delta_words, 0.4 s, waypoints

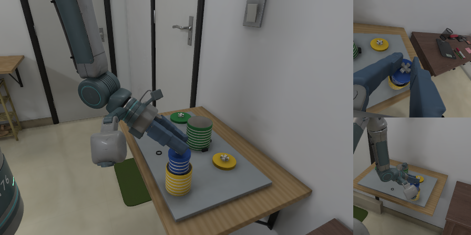R 26 314 435, 83 54 -17, -13 -11 -98, 23. Camera 477, 2 46 89, 100 -4 0

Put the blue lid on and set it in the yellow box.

R right 1 down 48 tipaway 0 close 10
